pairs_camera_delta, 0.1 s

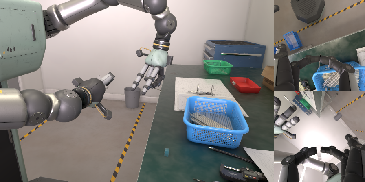R -109 -20 677, 25 -24 94, -66 67 35, 6, tips 0 -14 129, 23 77 145, 0 9 130, -23 80 145. L 59 -12 740, -18 94 28, 60 -12 79, 0, tips 0 10 129, 23 -92 138, 0 -4 131, -23 -92 138. Camera 387, 1 -95 -32

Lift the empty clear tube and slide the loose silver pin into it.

R: position x=+0 y=+0 z=+0 grip=-6 thumb thumb_x=+0 thumb_y=+17 thumb_z=-11 index index_x=+0 index_y=+0 index_z=+0 middle middle_x=+0 middle_y=-26 middle_z=-21 ring ring_x=+0 ring_y=+0 ring_z=+0 | L: position x=-24 y=-21 z=-4 rotation rx=-0.7 ry=-6.3 rz=+7.6 thumb thumb_x=+0 thumb_y=-2 thumb_z=-1 index index_x=+0 index_y=+0 index_z=+0 middle middle_x=+0 middle_y=+4 middle_z=-2 ring ring_x=+0 ring_y=+0 ring_z=+0
